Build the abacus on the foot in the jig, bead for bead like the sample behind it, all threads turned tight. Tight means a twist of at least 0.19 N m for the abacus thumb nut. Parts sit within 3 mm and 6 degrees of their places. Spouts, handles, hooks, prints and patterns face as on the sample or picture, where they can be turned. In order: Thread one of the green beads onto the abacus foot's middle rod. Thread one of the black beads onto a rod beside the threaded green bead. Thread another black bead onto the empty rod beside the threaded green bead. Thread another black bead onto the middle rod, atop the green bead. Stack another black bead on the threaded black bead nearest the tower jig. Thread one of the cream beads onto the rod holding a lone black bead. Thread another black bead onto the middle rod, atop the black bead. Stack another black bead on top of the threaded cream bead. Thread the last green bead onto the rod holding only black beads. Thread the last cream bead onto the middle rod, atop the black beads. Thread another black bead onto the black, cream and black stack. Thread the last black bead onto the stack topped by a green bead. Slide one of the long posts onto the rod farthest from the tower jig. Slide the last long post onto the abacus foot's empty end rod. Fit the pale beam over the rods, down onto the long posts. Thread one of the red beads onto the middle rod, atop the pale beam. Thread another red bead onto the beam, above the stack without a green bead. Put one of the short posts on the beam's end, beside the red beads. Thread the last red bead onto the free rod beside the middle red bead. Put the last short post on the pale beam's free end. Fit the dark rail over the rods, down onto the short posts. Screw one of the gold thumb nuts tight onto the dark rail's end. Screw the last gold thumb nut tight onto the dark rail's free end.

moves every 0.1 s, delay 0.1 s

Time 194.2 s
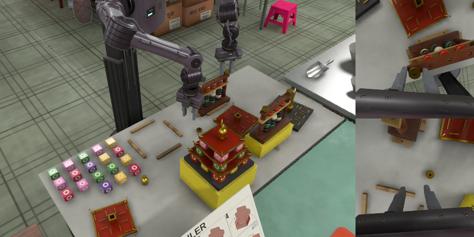C543 R513729503500600500586500448038e451621487 L557709557500600500407500464032e555614627

L499499501500447500500e499500498
L499500501500447500500
L499499502500448500500e499501497
L500500502500447500500e498498496
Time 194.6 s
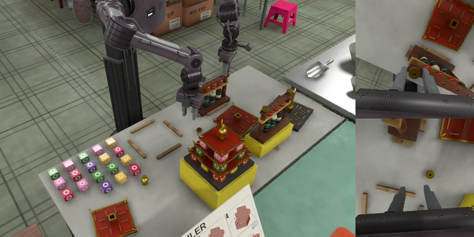C543 R512729503500600500586500448038e451621487 L557709557500600500462500408032e555615628

L500499501500447499500e498498496
L499499502500447500500e500503498
L499499502500447500500e500502499
L500500502500447500500e499500498
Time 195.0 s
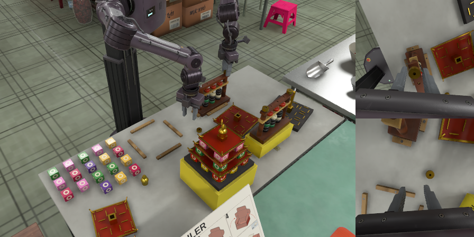C543 R512729503500600500586500448038e451621487 L557709557500600500540500408032e555614628

L499500501500447500500e499501497
L499499501500447500500e499502497
L499499502500447500500e500504498
L500499502500447500500e500502499
